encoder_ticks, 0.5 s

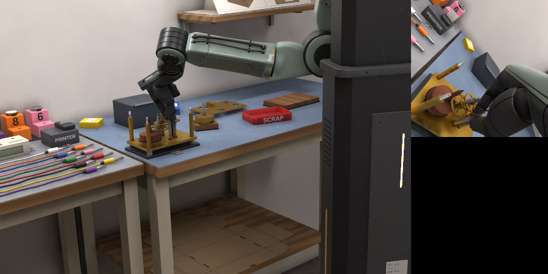R joints -78 4 97 -47 -87 46, 329 402 95, 26 -26 -93, 91 39 14, 0, tips 19 46 148, 22 67 150, 8 52 81, -13 49 72. Torso joints 809. Base. Camera -1268 537 510, 95 -14 -29, -15 -99 -4
1162,2091,3155,1513,1057,2569,0,19,46,148,22,67,150,8,52,81,-13,49,72,809,0,0,2048

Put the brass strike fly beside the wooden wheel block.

1160,2101,3236,1513,993,2504,0,21,61,143,24,53,144,8,53,77,-13,51,68,809,0,0,2048
